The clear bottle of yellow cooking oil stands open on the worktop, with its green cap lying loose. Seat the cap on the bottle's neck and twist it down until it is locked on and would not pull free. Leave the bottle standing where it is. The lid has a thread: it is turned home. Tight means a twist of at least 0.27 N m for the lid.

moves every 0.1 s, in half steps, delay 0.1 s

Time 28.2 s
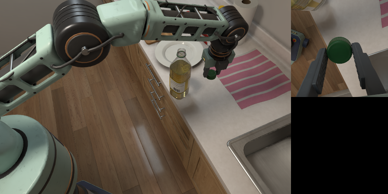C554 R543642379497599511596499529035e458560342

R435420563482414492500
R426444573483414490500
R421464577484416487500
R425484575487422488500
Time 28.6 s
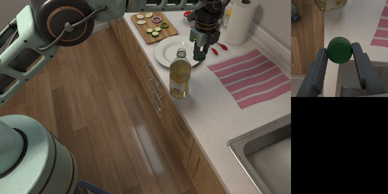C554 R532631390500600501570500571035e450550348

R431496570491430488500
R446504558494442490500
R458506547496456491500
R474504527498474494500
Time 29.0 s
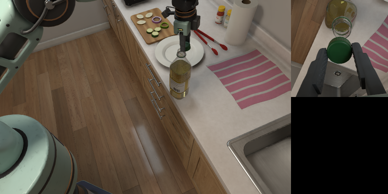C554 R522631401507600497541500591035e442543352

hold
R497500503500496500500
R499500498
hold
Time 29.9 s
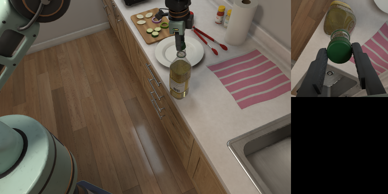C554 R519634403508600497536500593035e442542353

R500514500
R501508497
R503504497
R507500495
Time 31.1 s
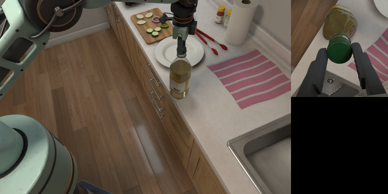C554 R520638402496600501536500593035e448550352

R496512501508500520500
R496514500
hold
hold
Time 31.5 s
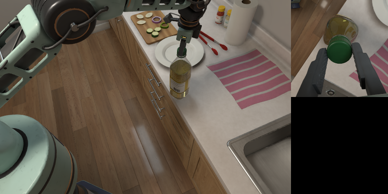C554 R520639403488599504536500593035e451554351

hold
hold
R498512501503516501500
R498514501503536501500
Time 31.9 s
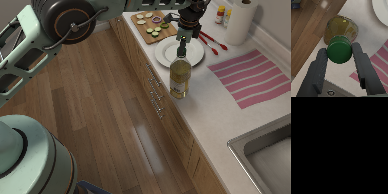C554 R520639403487599505537500593035e451554351

R501516502502574499500
R501518504502606499500
R503520501502628499500
R504522500502638499500
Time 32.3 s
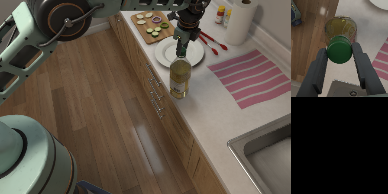C554 R520639403491599510577500564035e449551351

R505524502500642500500
R504526500499642498500e459470538
R506528498499642498500e456476546
R506530498499642498500
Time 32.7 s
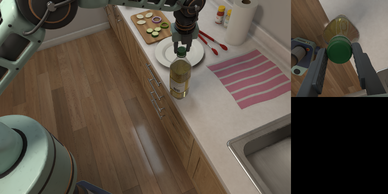C554 R521640403501599514600501491035e443545355

R506532498499644498500
R507534495499644498500
R505536496497644499500
R505536496498642501500
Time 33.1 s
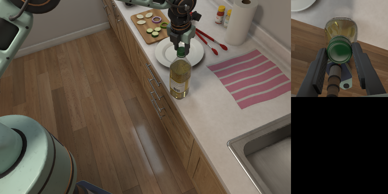C554 R521640403511599510563501423035e436543363

R504538494498642501500
R504540494498642501500
R504542494498644501500
R502544495499644503500
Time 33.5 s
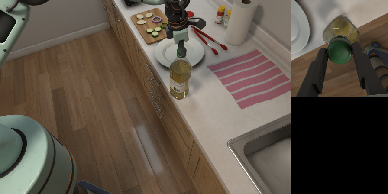C554 R521640403515599500489501401035e430547373

R503546497499644503500
R503548497499642503500
R501550497499642503500
R501552497501640502500
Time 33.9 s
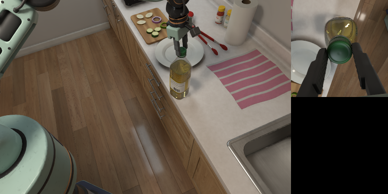C554 R521640402510599489422501438035e430556380

R502554499501630502500e523576521
R502556499501616502500
R501556502501598502500
R503556501501582502500
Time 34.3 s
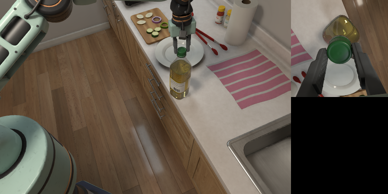C554 R521640402501599486400501500035e433565382

R504556500501568502500
R504556500501556502500
R504554500501546502500
R504554499501536502500
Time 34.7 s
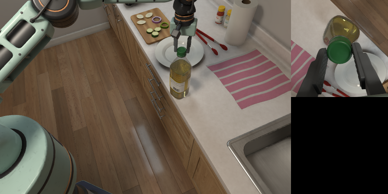C554 R521640402496599487405501532035e435568381

R503554497501524502500
hold
hold
hold
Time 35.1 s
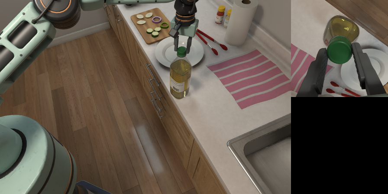C554 R521640403495599487408501540035e436568381

R501538497
R499524498
R499512498
R497502499501504502521
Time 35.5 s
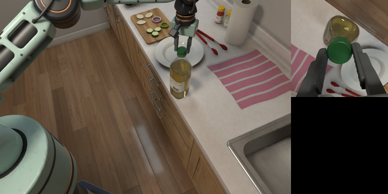C554 R521640403495599487409501540035e435567381

R497500499
hold
hold
R499498498500502500500
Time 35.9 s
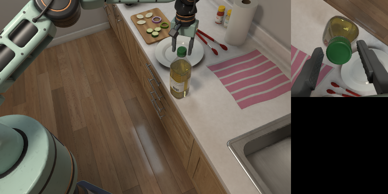C554 R520641403494599488409500541056e435567381

hold
R500496500
R501480502
R501460504
R496436501
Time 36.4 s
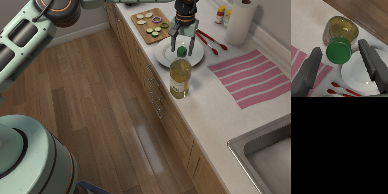C554 R520639403494599488409500542056e435566381

R486422497
R469420487
R454426477e445434509
R445444470
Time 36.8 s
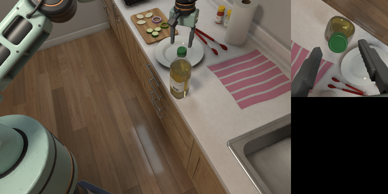C554 R518627402494599488409500542056e431558380

R448460471
R463478478
hold
hold
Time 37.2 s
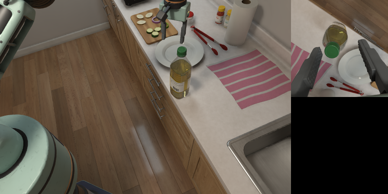C554 R510621398495599488409500542056e423550382

hold
hold
hold
hold
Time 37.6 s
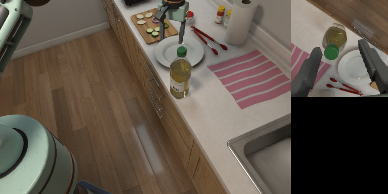C554 R510620398494599488409500542056e423550382

hold
hold
hold
hold
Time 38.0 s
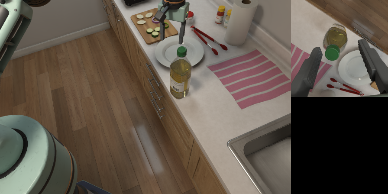C554 R510620397494599488409500542056e423550381

hold
hold
hold
hold
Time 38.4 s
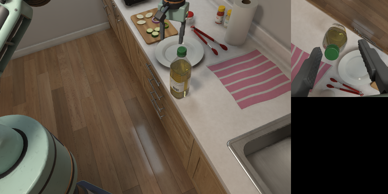C554 R510621397494599488409500542056e423550381

hold
hold
hold
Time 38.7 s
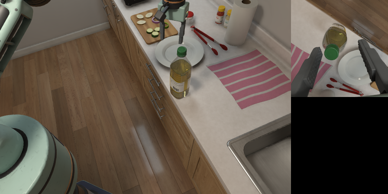C554 R510621397494599488409500542056e423550382

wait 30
R498500501
R499500503
hold
hold
R500500500
hold
hold
hold
hold
hold
hold
hold
hold
hold
hold
hold
hold
hold
hold
hold
hold
hold
R500500500
R501500497
hold
hold
hold
hold
R498498501
hold
hold
hold
hold
hold
hold
hold
hold
hold
hold
hold
hold
hold
hold
hold
R499498496
hold
hold
hold
hold
hold
hold
hold
hold
hold
hold
hold
hold
hold
hold
hold
hold
hold
hold
hold
hold
hold
hold
R499498498
hold
R502500499
hold
hold
hold
hold
hold
hold
hold
hold
hold
hold
hold
hold
hold
hold
hold
hold
hold
hold
hold
hold
hold
R498500501
R497500503
hold
hold
hold
hold
hold
hold
hold
R501498497
hold
hold
hold
hold
hold
hold
hold
hold
hold
hold
hold
hold
hold
hold
R500500500
done
